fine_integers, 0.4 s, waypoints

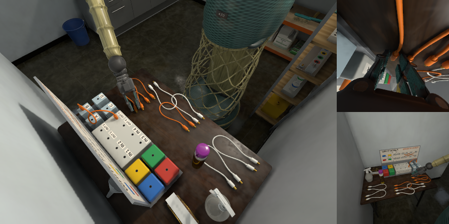R 713 -148 31, 30 64 -71, -91 42 0, 27. Base. Camera 951 336 801, -36 -35 -86, -65 76 -4
71337,-14836,3089,-13062,20522,5361,2679,0,0,0

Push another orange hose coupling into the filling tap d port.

71338,-14868,2834,-12952,20543,5327,1679,18,1,1
